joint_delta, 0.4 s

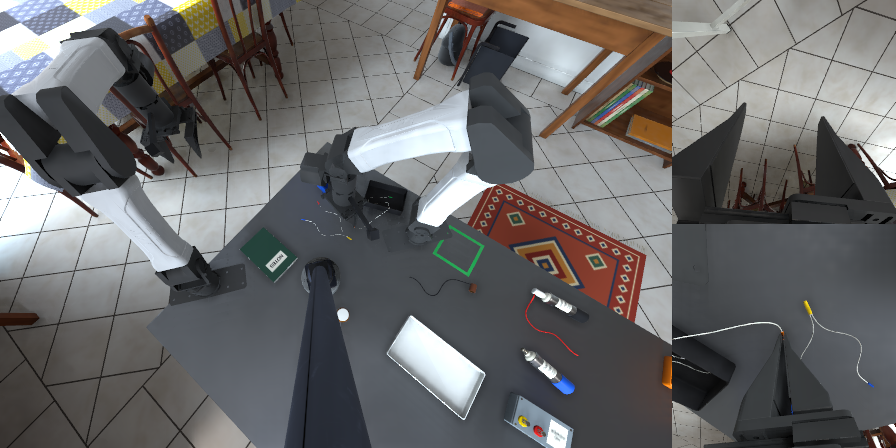R joints 61 -5 131 56 89 37, 125 -121 30, -4 -2 -100, -40 92 0, 2. L joints 0 27 73 82 87 -3, 399 297 116, -3 -5 -100, 5 100 -5, 75. Camera -104 -14 621, 38 -9 -92, -24 -97 0

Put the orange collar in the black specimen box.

R370484433584501698498
